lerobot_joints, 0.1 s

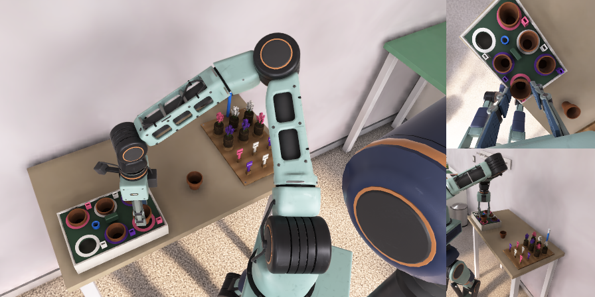R joints -108 -58 -105 123 -69 62 19, 414 -101 112, 0 0 -100, 38 -93 0, 50. Torso joints 389. Base. Camera 117 355 1018, 13 -63 -77, -96 -28 7
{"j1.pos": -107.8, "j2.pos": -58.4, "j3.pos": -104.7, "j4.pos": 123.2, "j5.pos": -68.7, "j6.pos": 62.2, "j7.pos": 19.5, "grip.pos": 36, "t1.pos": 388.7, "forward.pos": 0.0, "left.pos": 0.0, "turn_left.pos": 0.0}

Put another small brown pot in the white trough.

{"j1.pos": -108.5, "j2.pos": -59.1, "j3.pos": -106.2, "j4.pos": 123.4, "j5.pos": -70.2, "j6.pos": 61.2, "j7.pos": 20.1, "grip.pos": 32, "t1.pos": 388.7, "forward.pos": 0.0, "left.pos": 0.0, "turn_left.pos": 0.0}
